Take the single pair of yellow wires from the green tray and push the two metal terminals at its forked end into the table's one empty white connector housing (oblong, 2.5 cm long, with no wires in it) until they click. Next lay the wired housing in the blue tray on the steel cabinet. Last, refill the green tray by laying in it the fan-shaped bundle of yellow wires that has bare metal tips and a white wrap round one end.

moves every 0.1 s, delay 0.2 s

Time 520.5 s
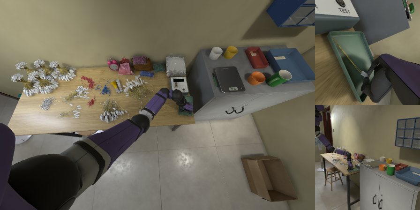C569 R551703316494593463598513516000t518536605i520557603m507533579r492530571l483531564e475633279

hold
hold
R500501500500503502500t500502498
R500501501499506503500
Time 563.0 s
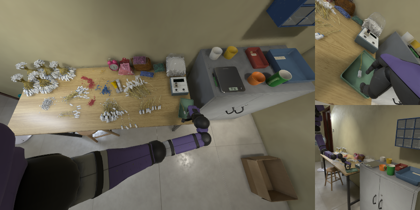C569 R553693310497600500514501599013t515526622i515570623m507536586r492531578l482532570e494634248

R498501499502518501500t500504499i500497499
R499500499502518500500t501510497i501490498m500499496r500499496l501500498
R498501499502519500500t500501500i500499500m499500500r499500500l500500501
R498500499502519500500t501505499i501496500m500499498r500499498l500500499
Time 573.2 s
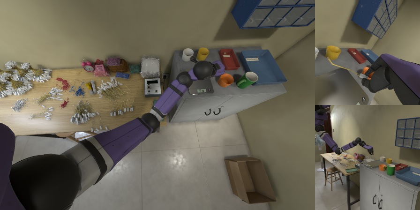C569 R574629354518595526586472543000t516539622i516560622m507533574r492529567l483531560e488627280

B579499500
B578499500
B577499500
B576499500
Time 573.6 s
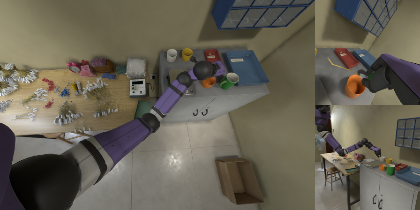C569 R574629354518595526586472543000t516539622i516560622m507533574r492529567l483531560e487627280

B574499500
B570499500
B566499500
R499500500 B561499500
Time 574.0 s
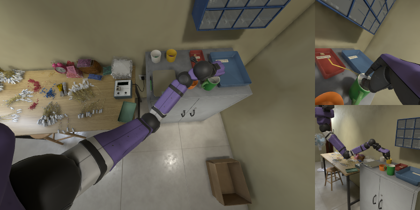C569 R574629354518595526586472543000t516539622i516560622m507533574r492529567l483531560e487627280

B557500500
B551500500
B546499500
B539499500
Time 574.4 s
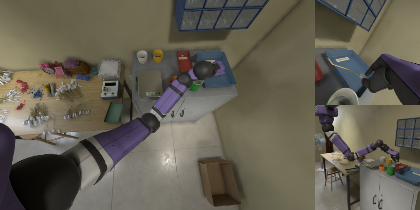C569 R574629354518595526586472543000t516539622i516560622m507533574r492529567l483531560e487627280

B533500500
B526500500
B518499500
B511500500
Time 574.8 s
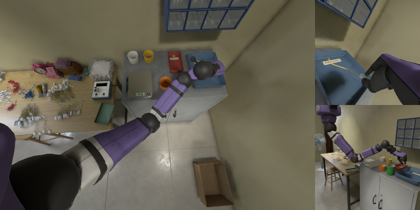C569 R574629354518595526586472543000t516539622i516560622m507533574r492529567l483531560e487627280

hold
hold
hold
hold
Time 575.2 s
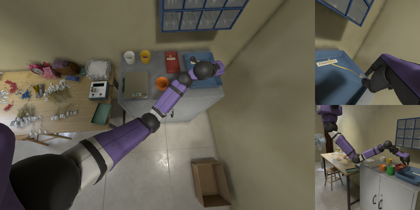C569 R574629354518595526586472543000t516539622i516560622m507533574r492529567l483531560e487627279

hold
hold
R504504509499500501500
R509509519499500503500
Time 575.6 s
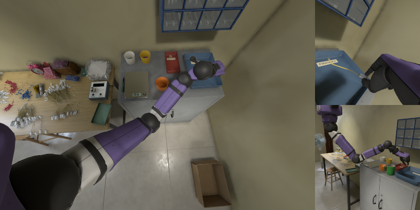C569 R574629354518595526586472543000t516539622i516560622m507533574r492529567l483531560e488627280

R515516532498500504500
R518523537498500506500t501508497i501493499
R516532538498500506500t501510496i501492498m500500499r500500498l501500500
R513537532498500506500t501511496i501491498m500500497r500500497l501500499
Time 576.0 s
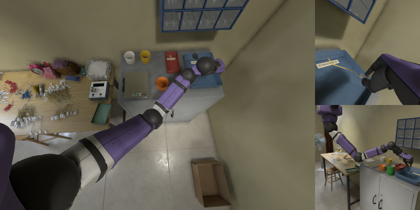C569 R578634362514596524587477543000t516539622i516560622m507533574r492529567l483531560e491622283

R508536523499500505500t501512495i501489497
R505527516499500504500t501513494i502487496m500500497r499500497l501501499
R502516508t502514494
Rl501500499
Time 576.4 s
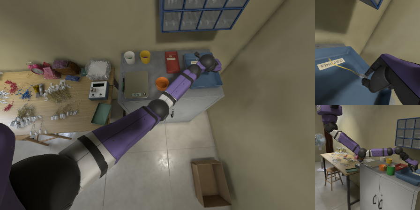C569 R582648374506597522589485544000t516540622i516560622m507533572r492529565l483530558e497612290

Rt501511495i501489497r500500498
Rt501507497i501493498
Rt501506498i501495499m500500502r500501500l501500502
R501505500i501494499m500500503r499501501l501500503
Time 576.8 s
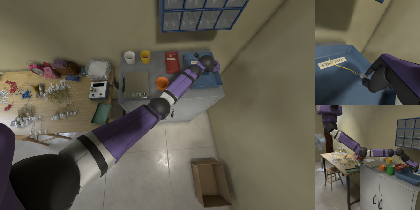C569 R583650375505598521589486544000t516540622i516561622m507533570r492529564l483531557e498609292

R501515500m500500503r499500502l501500504
R500523500t500506498m500500502
R500525500
R500521500
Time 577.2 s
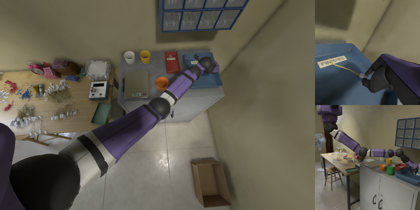C569 R583654375505598521589486544000t516540622i516560622m507533573r492529566l483530559e498609292

R501514500
R500509500
R500507500
R500506500
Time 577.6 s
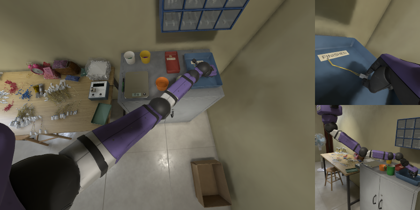C569 R583662375505598521589486544000t516539622i516560622m507533574r492529567l483530560e499609292

hold
hold
Rt501508497i501493498
Rt501509496i501492498m500500499r500500498l501501500
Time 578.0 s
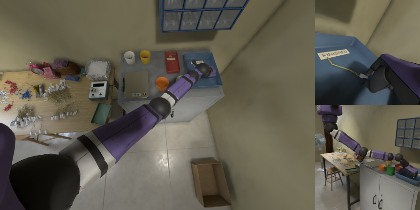C569 R583663375505598521589486544000t516539622i516560622m507533574r492529567l483530560e499609292

Rt502512495i502488497r500500497
Rt502518492i503482494l501500499
R500501500t501514494i502485495m500500499
Rt500505498i500495499m500500499r499500500l500500501
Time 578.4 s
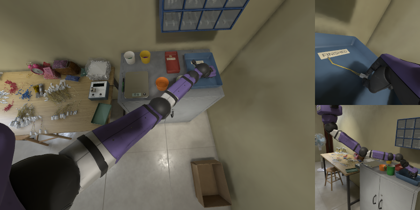C569 R583663375505598521589486544000t516540621i516560622m507533573r492529566l483531559e499609292

Rt500499500i500502500m500500501r500500501l500500501
Rt500497500i500502500m500500501
Rt500496500i500503500
Rt500495500i500504500
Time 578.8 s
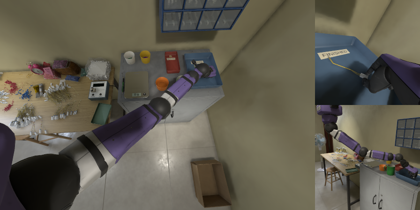C569 R583663375505598521589486544000t516540621i516563622m507533573r492529566l482531559e499609292

Rt499485501i499509501m500500505r500500503l500500502
Rt499482501i499506501m500502508l501499506
Rt499482501i500502500r500500506l500501508
Rt499486501i500499500m499502505r499500505
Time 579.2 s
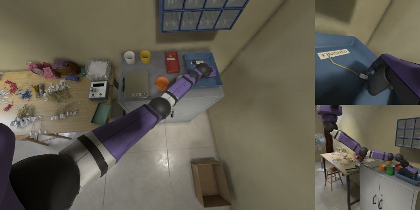C569 R583663375505598521589486544003t516533621i515569623m507533576r492529568l482530560e499609292

Rt499489501r499501503l500501504
R499498499m500501503r499501503l500501502
R498491499t499494502m500501503l501501502
R498477498501500498500m500501503r500501503l501501502
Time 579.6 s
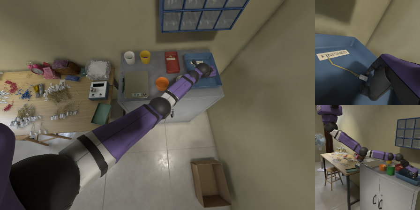C569 R583663376505598521589486544015t515522621i515570623m506535583r492530574l482531567e499609292

R497465497502500497500t500505500r500501502l500501502
R496460493502500496500t501508500m500500502l500501502
R495461489501500496500m500500501
R494463484501500496500t500504500
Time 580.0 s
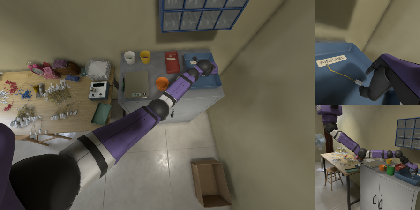C569 R582653374507597523588483544019t515519622i515570623m506536586r491531578l482532569e497612290

R492466479501500497500
R490470474501500497500
R488474471501500497500
R486478468501500497500
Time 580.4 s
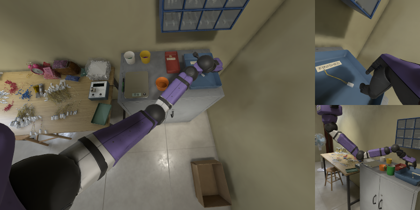C569 R580638368512596524587478543013t515525622i515570623m506536587r491531578l482532570e493618287

R486482468501500497500
R491489478501500498500
hold
hold
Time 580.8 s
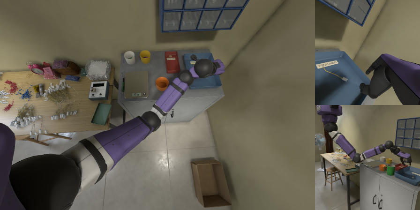C569 R574629356517595526586473543013t515525622i515570623m506536587r491531578l482532570e489625281

hold
hold
B498500500
B495500500
B489500500
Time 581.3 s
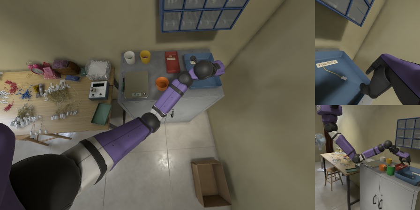C569 R574629355517595527586473543013t515525622i515570623m506536587r491531578l482532570e488626280

B483500500
B476500500
B471500500
B465501500
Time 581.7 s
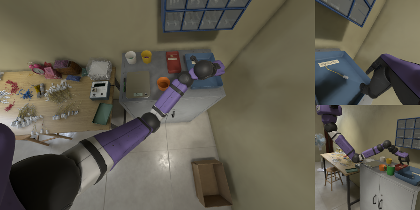C569 R574629355517595526586473543013t515525622i515570623m506536587r491531578l482532570e488626280

B460501500
B454500501
B449500501
B445501500
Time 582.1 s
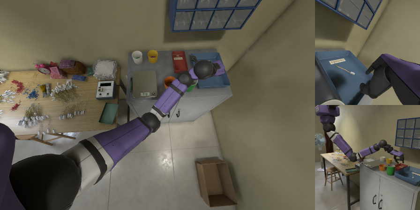C569 R574629355517595527586473543013t515525622i515570623m506536587r491531578l482532570e488626280

B441501500
B437501500
B433501501
B429501501
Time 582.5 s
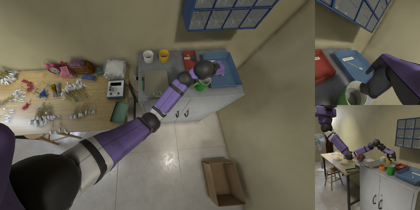C569 R574629355517595526586473543013t515525622i515570623m506536587r491531578l482532570e488626280

B426501501
B424501500
B423501500
B422502500
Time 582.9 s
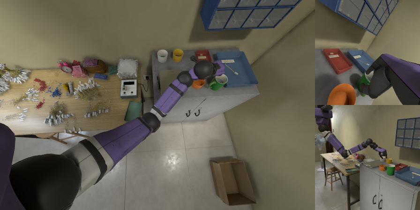C569 R574629355517595526586473543013t515525622i515570623m506536587r491531578l482532570e488626280

B420502501
B419501501
B419501501
B420502500
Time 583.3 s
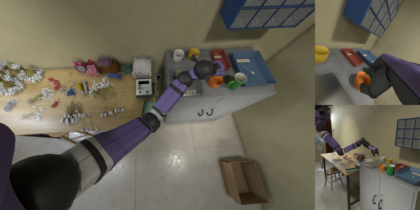C569 R574629355517595527586473543013t515525622i515570623m506536587r491531578l482532570e488626280

B421502500
B423501500
B424501501
B426501501
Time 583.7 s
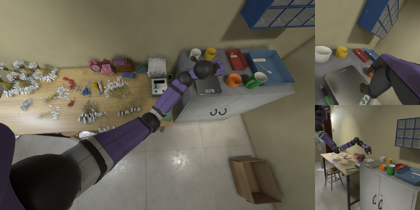C569 R574629355517595526586473543013t515525622i515570623m506536587r491531578l482532570e488626280

B429501500
B433502500
B436502500
B440501501
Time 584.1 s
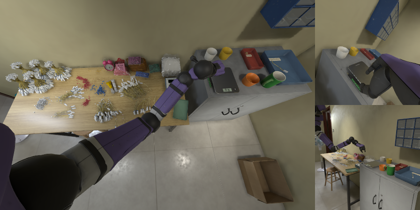C569 R574629355517595526586473543013t515525622i515570623m506536587r491531578l482532570e488626280

B444501500
B448501500
B453501500
B459501501
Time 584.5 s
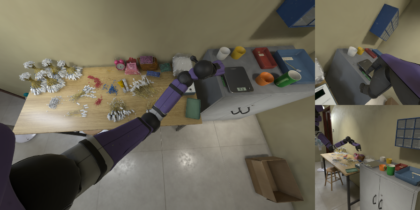C569 R574629354517595526586473543013t515525622i515570623m506536587r491531578l482532570e488626280

B465501501
B470500500
B475500500
B481501500
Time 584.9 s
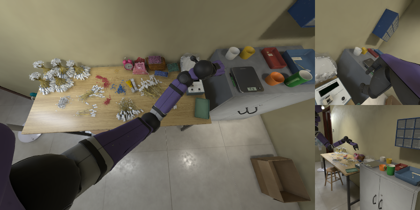C569 R574629355517595526586473543013t515525622i515570623m506536587r491531578l482532570e488626280

B488501500
B494500500
hold
hold
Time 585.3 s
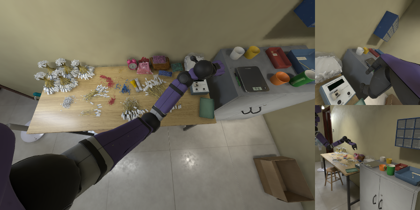C569 R574629355517595527586473543013t515525622i515570623m506536587r491531578l482532570e488626280

R491505501t500502500i500498500
R480512502500500501500t500505499i500495500r500500499
R466521504500499503500t500501500i500499500r500500499
R459524505500499503500r500501500
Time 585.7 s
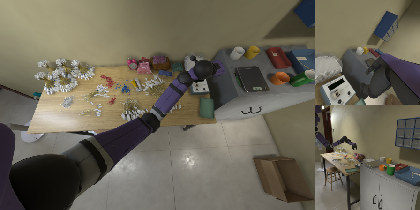C569 R573629355517595527586473543013t515525622i515569623m506536587r491531578l482532570e487627280

R454527505500499503500t500499500r500501500
R452528506500499503500r500499500
R453528506499500503500r500499500
R453527507499500503500
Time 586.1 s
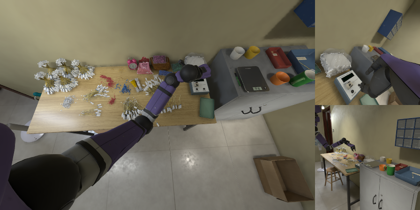C569 R558638356513595527587476544010t515527622i515568623m506536587r491532578l482532570e477632278

R452526508499499503500
R453526507500499503500
R453525508500499504500
R452525509500499504500
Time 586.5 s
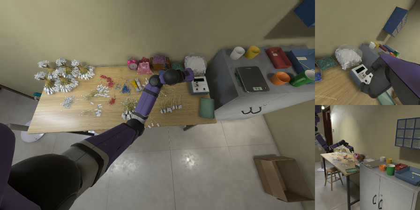C569 R539649359510596526587479544010t515527622i515568623m506536587r491531579l482532570e466637275

R451524509499499503500
R451523509500499503500
R451523510500499503500
R452522509500499504500
